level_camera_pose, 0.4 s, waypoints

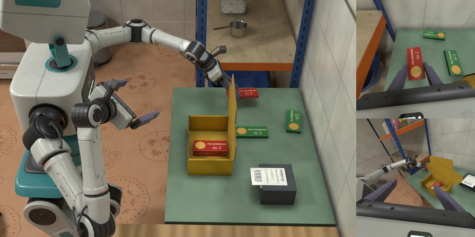R -129 872 1097, 43 43 79, 69 41 -60, 128. L 220 1166 1509, 65 76 0, 10 -8 -99, 55. Base. Camera 2083, -1 66 76, 100 1 0
R468718524543543579569541440128 L555791627565576500510492401055 B500500500

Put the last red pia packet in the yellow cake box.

L550791625565576499509491401053
